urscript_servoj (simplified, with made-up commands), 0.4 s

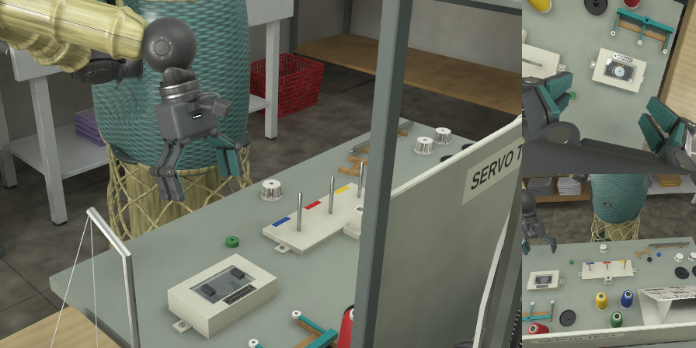R joints 133 44 56 115 105 63 40, 709 -148 180, 29 13 -95, 40 -92 0, 111. Torso joints 468. Camera 1600 -402 675, -83 33 -45, 36 93 1
servoj([2.3205, 0.7754, 0.9817, 2.0134, 1.8277, 1.0982, 0.6910])
rq_move(1)
set_torso([0.468])

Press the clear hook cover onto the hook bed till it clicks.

halt
